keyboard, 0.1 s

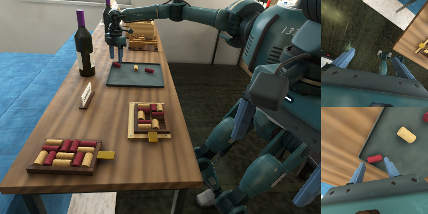R -201 430 1072, -1 100 -1, 75 0 -66, 55. L 168 215 205, 0 100 0, -37 0 93, 110. Base. Camera 1302, 4 56 83, 100 -8 0

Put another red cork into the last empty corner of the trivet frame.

R> f3
